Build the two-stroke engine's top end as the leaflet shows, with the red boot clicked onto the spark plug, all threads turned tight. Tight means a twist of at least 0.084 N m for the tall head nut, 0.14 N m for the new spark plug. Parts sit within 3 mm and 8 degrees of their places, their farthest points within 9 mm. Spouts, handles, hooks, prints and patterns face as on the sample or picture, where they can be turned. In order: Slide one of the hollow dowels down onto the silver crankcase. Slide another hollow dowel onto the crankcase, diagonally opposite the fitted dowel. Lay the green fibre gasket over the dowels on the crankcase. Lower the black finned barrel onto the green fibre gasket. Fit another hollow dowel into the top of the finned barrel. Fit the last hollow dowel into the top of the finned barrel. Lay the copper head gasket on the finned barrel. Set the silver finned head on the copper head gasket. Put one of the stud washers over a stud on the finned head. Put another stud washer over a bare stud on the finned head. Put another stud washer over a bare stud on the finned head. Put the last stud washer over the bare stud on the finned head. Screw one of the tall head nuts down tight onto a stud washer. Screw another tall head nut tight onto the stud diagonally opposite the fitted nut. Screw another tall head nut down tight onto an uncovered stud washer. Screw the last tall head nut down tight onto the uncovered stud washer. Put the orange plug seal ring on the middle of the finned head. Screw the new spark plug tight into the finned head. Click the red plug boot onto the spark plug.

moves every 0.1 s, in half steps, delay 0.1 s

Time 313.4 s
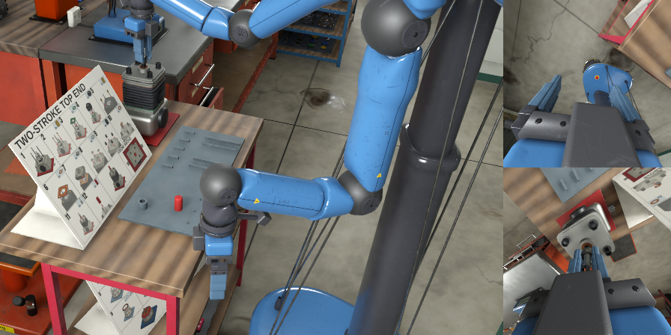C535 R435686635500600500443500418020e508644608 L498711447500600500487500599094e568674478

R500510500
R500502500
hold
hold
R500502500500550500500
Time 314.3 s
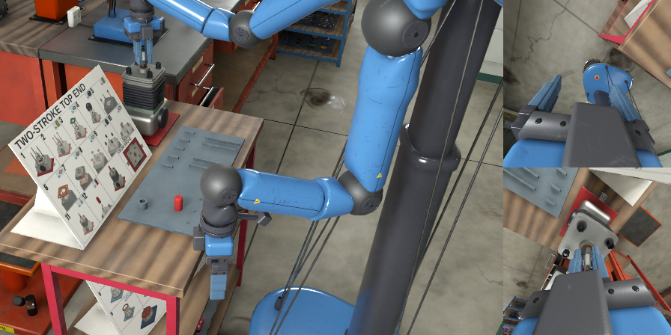C535 R435688635500600500407500463020e508645608 L498711447500600500487500599094e568674478

R500502500500618500500
R500502500500620500500
R500502500500618500500
R500502500500618500500
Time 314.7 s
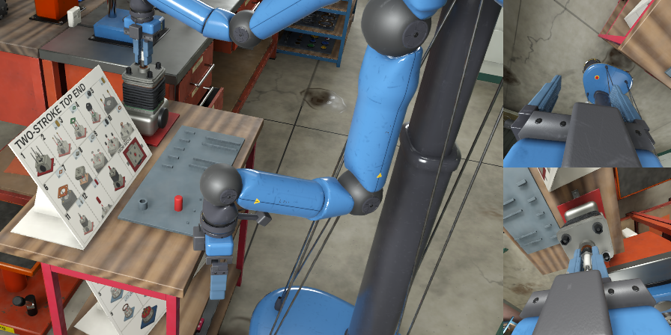C535 R435688635500600500413500550020e508645608 L498711447500600500487500599094e568674478

R500502500500618500500
R500502500500618500500
R500502500500618500500
R500502500500618500500
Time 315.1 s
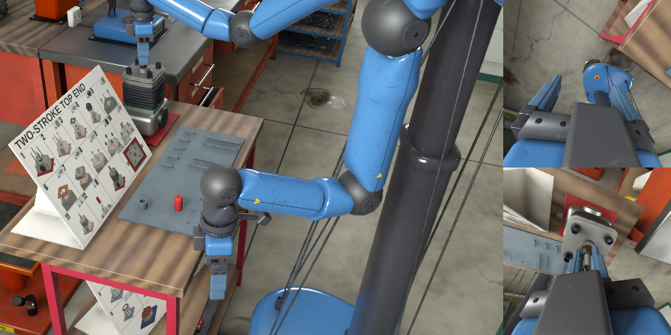C535 R435688635500600500484500599020e508645608 L498711447500600500487500599094e568674478

R500502500500618500500
R500502500500620500500
R500502500500618500500
R500502500500618500500
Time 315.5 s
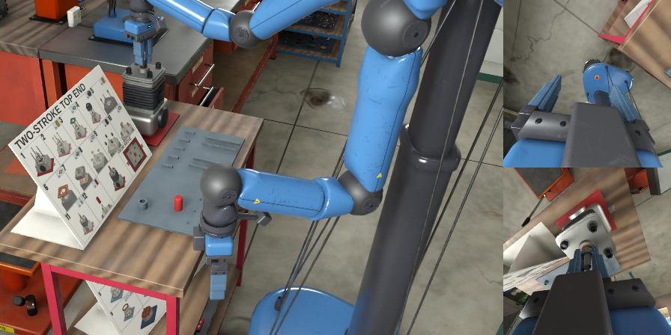C535 R435688635500600500568500574020e508645608 L498711447500600500487500599094e568674478

R500502500500618500500
R500502500500618500500
R500502500500618500500
R500502500500618500500
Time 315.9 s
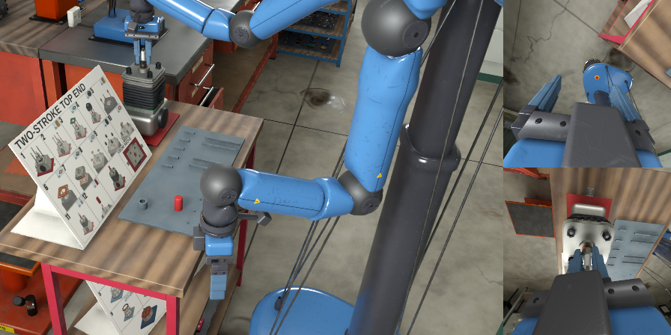C535 R435688635500600500600500493020e508645608 L498711447500600500487500599094e568674478

R500502500500618500500
R500502500500620500500
R500502500500618500500
R500502500500618500500
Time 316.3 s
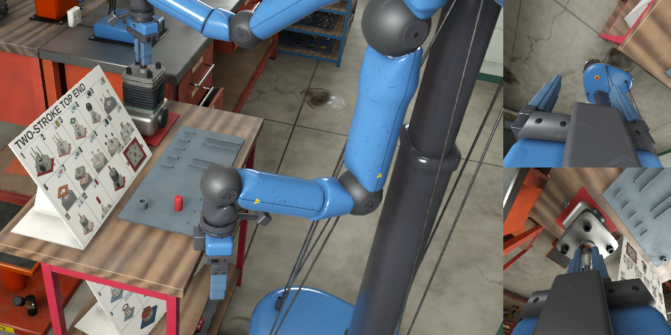C535 R435688635500600500557500418020e508645608 L498711447500600500487500599094e568674478

R500502500500610500510
R500502500500568500500
R500502500500524500500
hold
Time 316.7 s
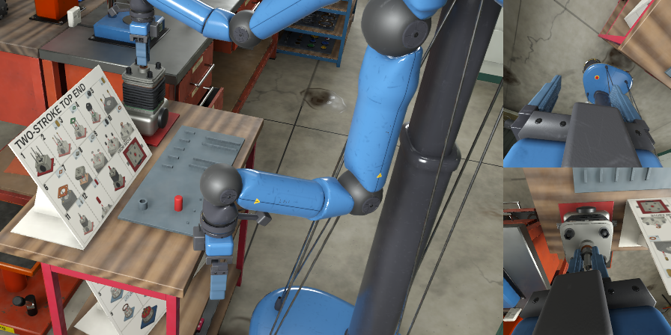C535 R435688635500600500487500401020e508645608 L498711447500600500487500599094e568674478

R500500500500492500500
R500500500500452500500
R500498500500408500500
R500498500500388500500
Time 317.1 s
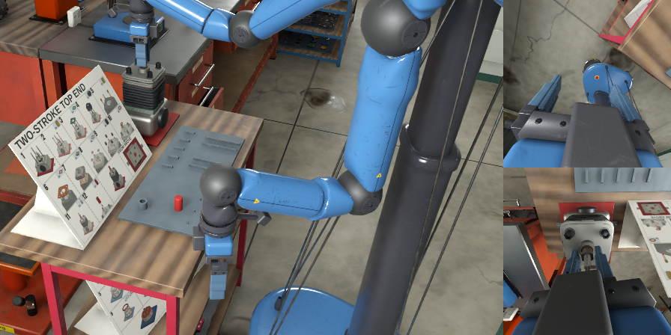C535 R435689635500600500501500400030e508645608 L498711447500600500487500599094e568674478

R500498500500386500500
R500500500500386500500
R500500500500386500500
R502500500498384500500
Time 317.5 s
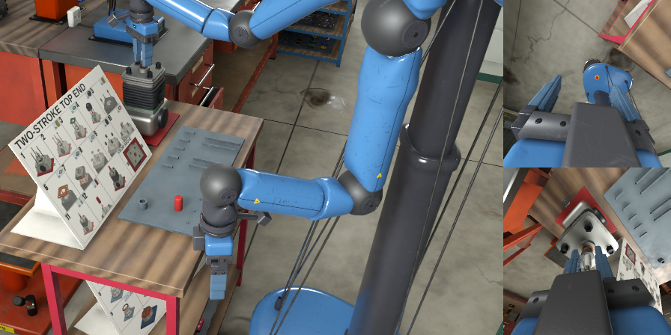C535 R434688635500600500576500435030e508645608 L498711447500600500487500599094e568674478

R502498500498384500500
R500498500500386500500
R500500500500386500500
R500500500500384500500
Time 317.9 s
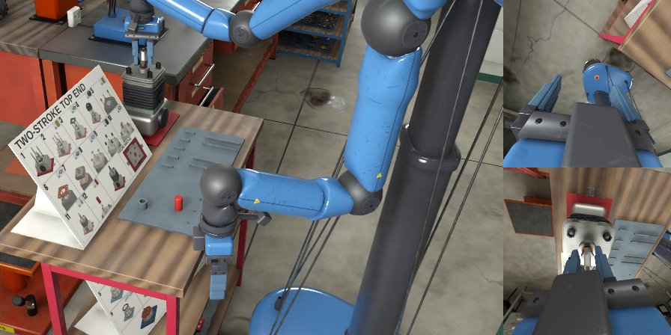C535 R435688635500600500599500516030e508645608 L498711447500600500487500599094e568674478

R500500500500384500500
R500500500500386500500
R500498500500386500500
R500498500500386500500
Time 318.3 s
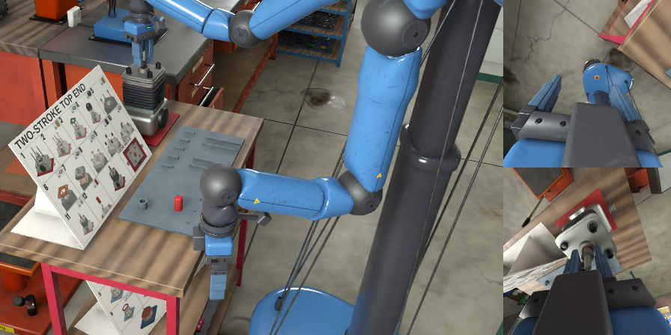C535 R434689635500600500551500586030e508645608 L498711447500600500487500599094e568674478

R502500500500386500500
R502500500500384500500
R500500500500384500500
R500498500500386500500
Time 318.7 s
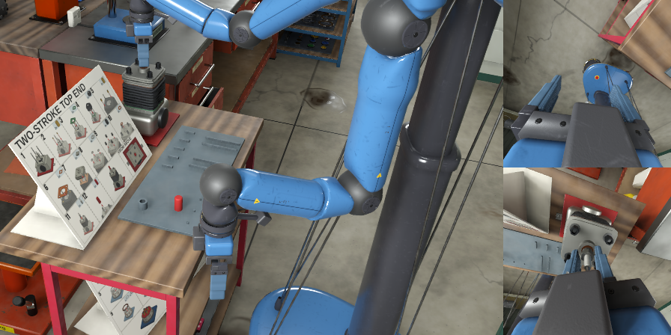C535 R435688635500600500466500594030e508645608 L498711447500600500487500599094e568674478

R500498500500386500500
R500500500500384500500
R500500500500386500500
R500500500500386500500
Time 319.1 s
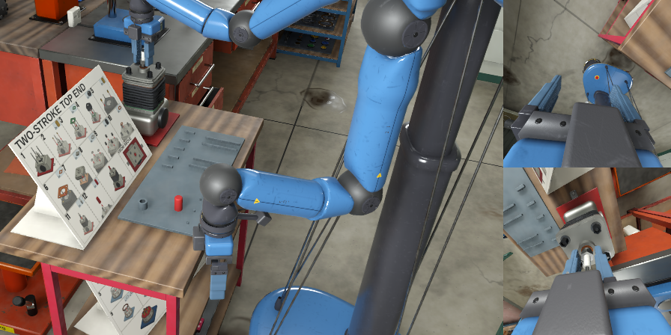C535 R434688635500600500406500535030e508645608 L498711447500600500487500599094e568674478

R500498500500394500470
R502498500500434500500
R502500500500476500500
hold
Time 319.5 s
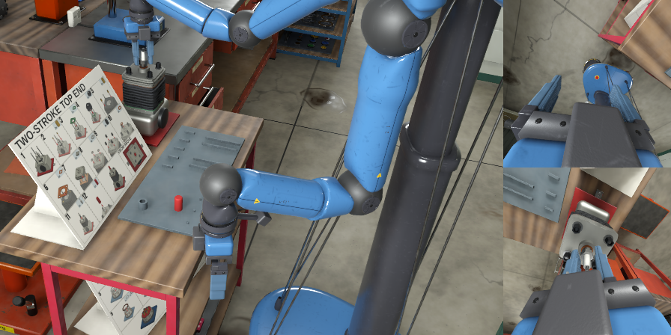C535 R434688635500600500406500465027e508645608 L498711447500600500487500599094e568674478

R500500500
hold
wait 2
R500500500500548500500
R500500500500598500500
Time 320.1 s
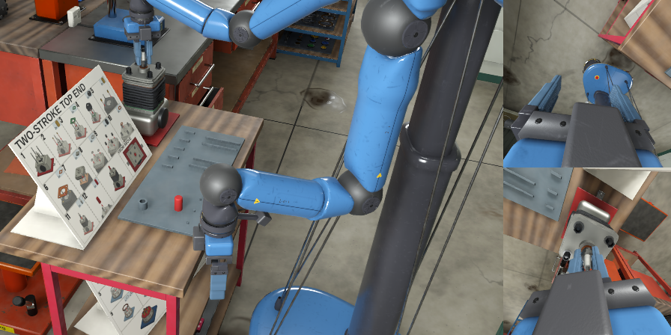C535 R435688635500600500407500463020e508645608 L498711447500600500487500599094e568674478

R500500500500614500500
R500500500500614500500
R500500500500614500500
R500500500500616500500
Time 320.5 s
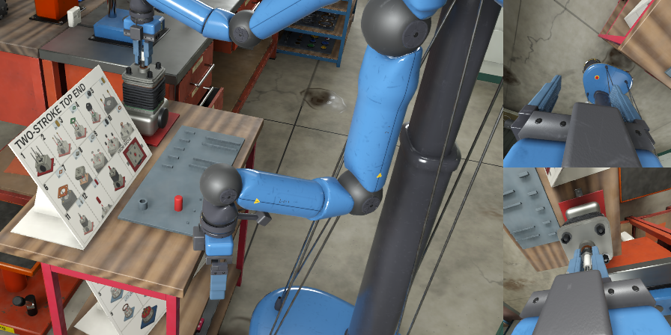C535 R435688635500600500409500540020e508645608 L498711447500600500487500599094e568674478

R500500500500616500500
R500500500500614500500
R500500500500614500500
R500500500500616500500
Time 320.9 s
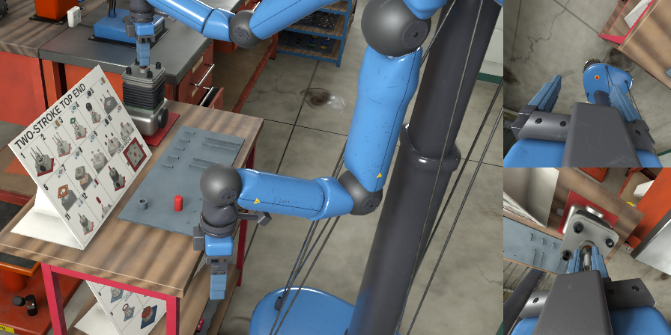C535 R435688635500600500472500596020e508645608 L498711447500600500487500599094e568674478

R500500500500616500500
R500500500500614500500
R500500500500614500500
R500500500500616500500
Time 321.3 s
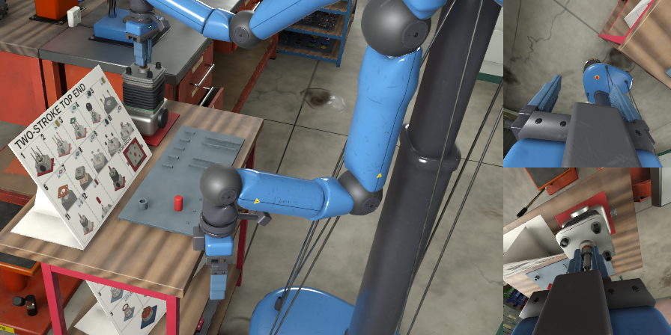C535 R435688635500600500556500583020e508645608 L498711447500600500487500599094e568674478

R500500500500614500500
R500500500500614500500
R500500500500616500500
R500500500500616498500
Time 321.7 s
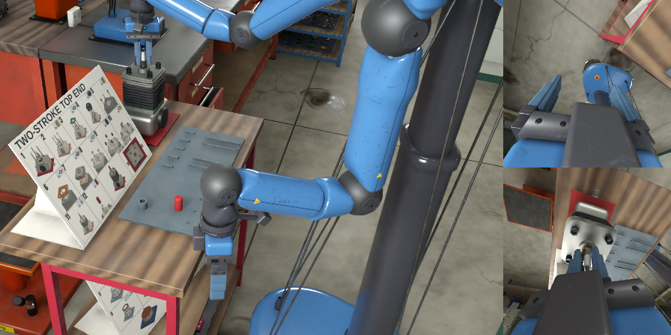C535 R435688635500600500599500511020e508645608 L498711447500600500487500599094e568674478

R500500500500614498500
R500500500500614500500
R500500500500614500500
R500500500500616500500
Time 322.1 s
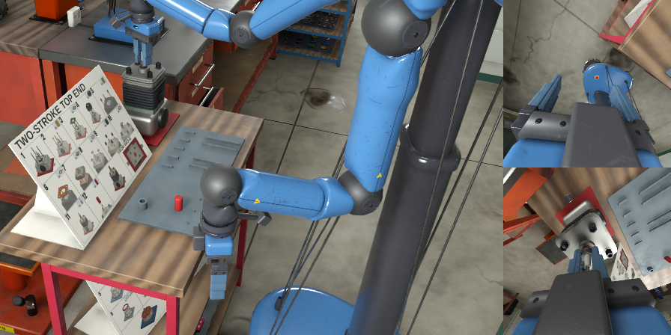C535 R435688635500600500572500431020e508645608 L498711447500600500487500599094e568674478

R500500500500614500500
R500500500500606500510
R500500500500566500509
R500500500500524500500
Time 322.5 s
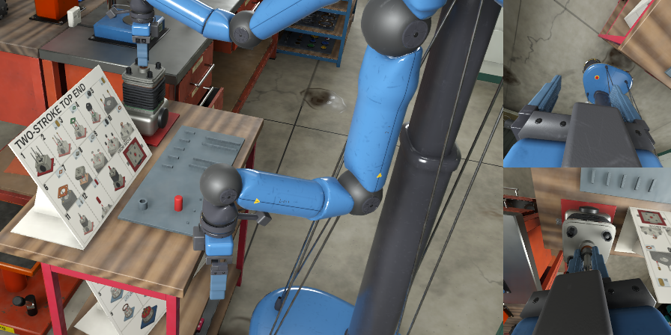C535 R435689635500600500496500400020e508645608 L498711447500600500487500599094e568674478

hold
hold
hold
R500500500500492500500
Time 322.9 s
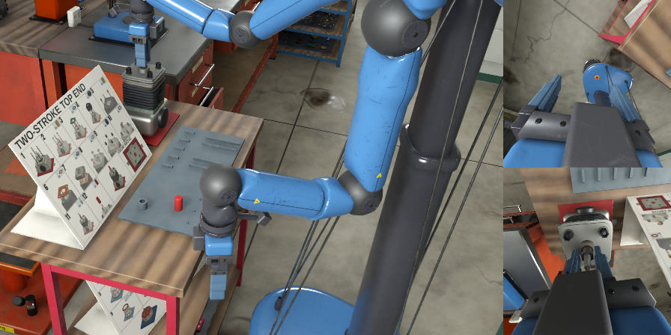C535 R435689635500600500485500401029e508645608 L498711447500600500487500599094e568674478

R500500500500452500500
R500498500500408500500
R500498500500390500500
R500498500500386500500
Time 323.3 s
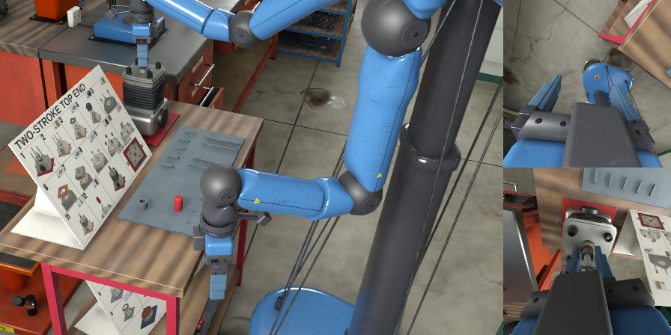C535 R434689635500600500521500402029e508645608 L498711447500600500487500599094e568674478

R502500500500384500500
R502500500500386500500
R500500500500386500500
R500500500500384500500
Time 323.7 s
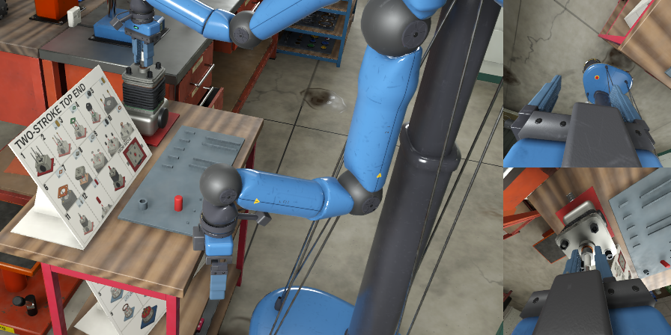C535 R435689635500600500588500453029e508645608 L498711447500600500487500599094e568674478

R500500500500384500500
R500500500500386500500
R500498500500386498500
R502498500500386498500
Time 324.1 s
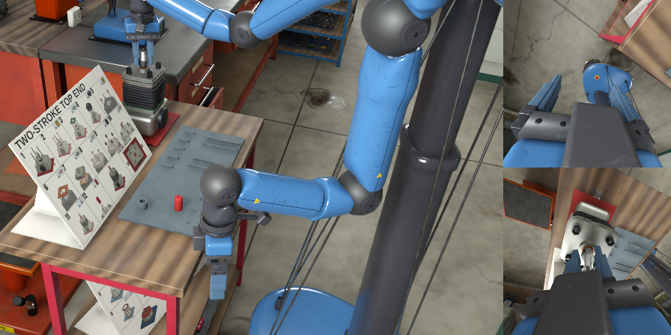C535 R434689635500600500593500538029e508645608 L498711447500600500487500599094e568674478

R502500500500386500500
R500500500500386500500
R500498500500384500500
R500498500500384500500
